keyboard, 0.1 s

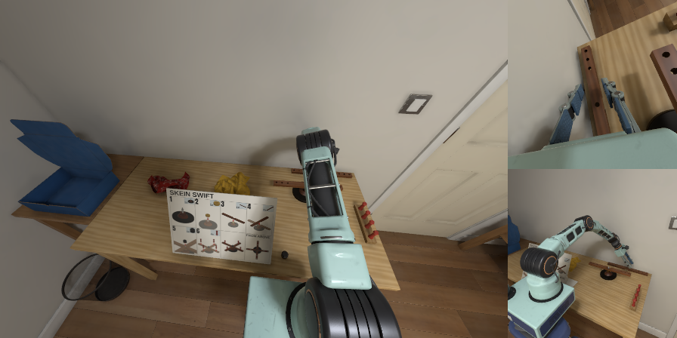R 440 707 682, 60 79 10, -10 19 -98, 44. Base. Camera 781, 0 72 69, 100 0 0

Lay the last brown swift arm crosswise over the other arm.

> f9 w1
